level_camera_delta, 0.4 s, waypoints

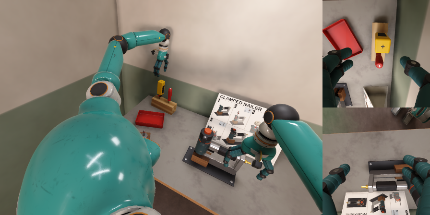R 326 470 296, 0 100 0, -88 0 48, 92, tips 0 -55 145, 12 54 147, -12 54 147. L 38 450 985, 0 100 0, 55 0 83, 82, tips 0 50 146, 12 -49 147, -12 -49 147. Base. Camera 754, 5 61 79, 100 -8 0

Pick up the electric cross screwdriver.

R500500500500500500501t500500500i500500500m500500500 L507542509500501501489t500494500i500506500m500506500 B500500500
